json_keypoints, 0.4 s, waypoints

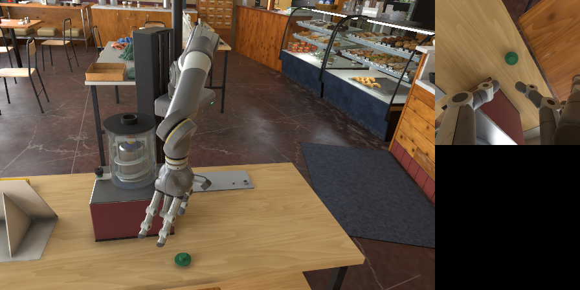R 349 -625 166, -1 0 -100, -6 -100 0, 32, tips 0 -29 176, 30 125 157, 0 26 178, -30 122 159. Base. Camera 691 -1268 787, -30 83 -47, 93 36 6
{"arm": {"points": [350.0, -625.2, 286.3, 350.8, -599.7, 166.3, 347.5, -651.1, 166.4], "thumb": [0.0, -28.5, 175.7], "index": [30.3, 124.5, 156.9], "middle": [0.0, 26.3, 178.2], "ring": [-30.3, 122.4, 159.1]}, "base": [0.0, 0.0, 0.000]}

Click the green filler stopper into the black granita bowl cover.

{"arm": {"points": [377.4, -639.2, 206.3, 375.8, -615.3, 85.8, 377.9, -667.5, 86.8], "thumb": [0.0, -29.0, 175.8], "index": [30.3, 124.4, 157.6], "middle": [0.0, 26.6, 177.9], "ring": [-30.3, 125.2, 156.4]}, "base": [0.5, 0.0, 0.000]}
